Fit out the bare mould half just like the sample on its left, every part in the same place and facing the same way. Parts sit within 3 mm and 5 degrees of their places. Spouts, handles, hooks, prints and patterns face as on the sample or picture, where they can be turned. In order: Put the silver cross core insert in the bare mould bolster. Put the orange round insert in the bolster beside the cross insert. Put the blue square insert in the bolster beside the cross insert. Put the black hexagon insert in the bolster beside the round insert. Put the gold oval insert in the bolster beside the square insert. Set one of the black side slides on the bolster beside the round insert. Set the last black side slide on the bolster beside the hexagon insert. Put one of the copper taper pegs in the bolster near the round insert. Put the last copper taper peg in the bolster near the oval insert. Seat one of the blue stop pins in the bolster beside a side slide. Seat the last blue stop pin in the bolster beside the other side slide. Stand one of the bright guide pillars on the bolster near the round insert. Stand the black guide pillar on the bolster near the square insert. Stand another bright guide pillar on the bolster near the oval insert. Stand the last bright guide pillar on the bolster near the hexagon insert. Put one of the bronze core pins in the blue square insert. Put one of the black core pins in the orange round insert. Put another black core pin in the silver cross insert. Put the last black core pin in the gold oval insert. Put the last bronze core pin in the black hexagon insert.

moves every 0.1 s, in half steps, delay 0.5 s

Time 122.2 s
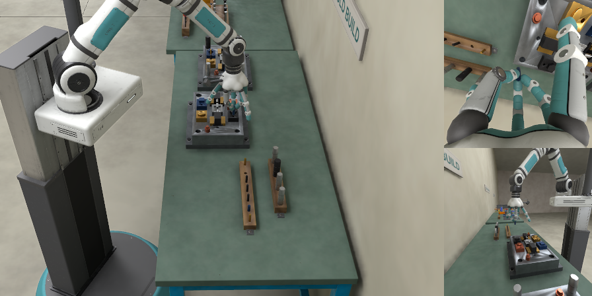C539 R513774654503600495565502576005t500491646i593470644m507509646r493509646l411471645e443643623

R469498601498528499500
R471500600498526499500
R472512598498524499500
R475530591500520500500
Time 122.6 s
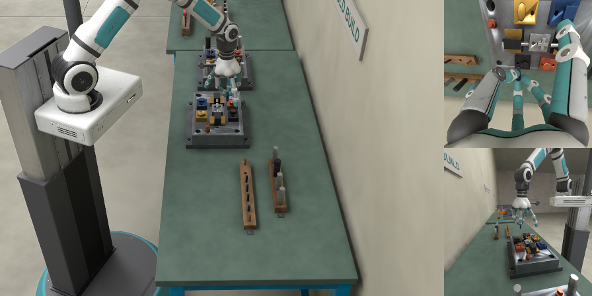C539 R507774677502600491582503558005t500491646i591470644m507509646r493509646l411471645e441648634

R479554571500512500500
R486570546500508500500
R492564523
R496544507
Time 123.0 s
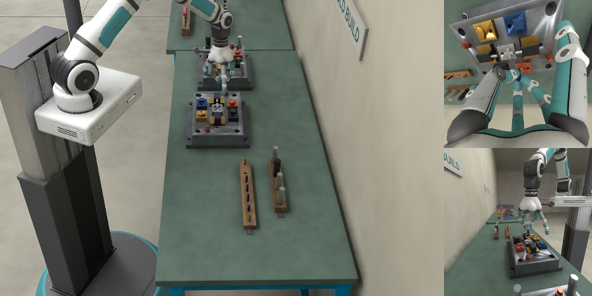C539 R501775699501599488591504540005t500491646i591471645m507509646r493509646l411471645e440656646

R498520499t500516489i499500500m490488490r510487489
R497506497t500513492m492491493r509489492
Ri498500500
hold
